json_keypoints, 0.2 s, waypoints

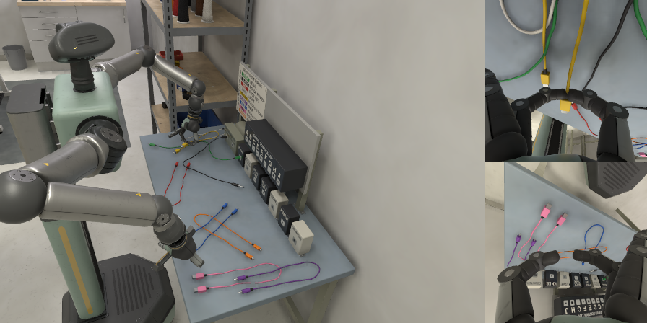R 264 -448 157, 28 26 -92, -52 85 8, 18, tips 0 -19 129, 23 100 131, 0 17 130, -23 100 131. L 463 321 58, -24 -7 -97, 57 -81 -8, 0, tips 0 11 128, 23 -102 129, 0 -6 130, -23 -100 132. Base. Camera 99 -1102 1020, 36 73 -59, 92 -39 8
{"right": {"points": [229.9, -479.1, 267.8, 273.4, -464.5, 155.3, 253.7, -432.2, 158.3], "thumb": [0.0, -18.8, 128.8], "index": [23.0, 100.3, 131.3], "middle": [0.0, 16.8, 130.2], "ring": [-23.0, 100.3, 131.3]}, "left": {"points": [492.0, 329.6, 173.9, 469.0, 312.9, 56.9, 457.5, 329.2, 58.6], "thumb": [0.0, 10.7, 128.2], "index": [23.0, -102.4, 129.4], "middle": [0.0, -6.5, 130.2], "ring": [-23.0, -99.5, 131.9]}, "base": [0.0, 0.0, 0.000]}

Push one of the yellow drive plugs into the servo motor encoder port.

{"right": {"points": [230.0, -479.1, 267.8, 273.5, -464.6, 155.3, 253.7, -432.0, 158.3], "thumb": [0.0, -18.4, 128.6], "index": [23.0, 103.2, 128.5], "middle": [0.0, 16.8, 130.6], "ring": [-23.0, 103.2, 128.5]}, "left": {"points": [497.4, 330.4, 180.3, 477.1, 310.4, 63.3, 463.2, 324.6, 64.9], "thumb": [0.0, -1.8, 119.7], "index": [23.0, -104.0, 127.8], "middle": [0.0, 13.3, 114.6], "ring": [-23.0, -103.7, 127.6]}, "base": [0.1, 0.0, 0.000]}
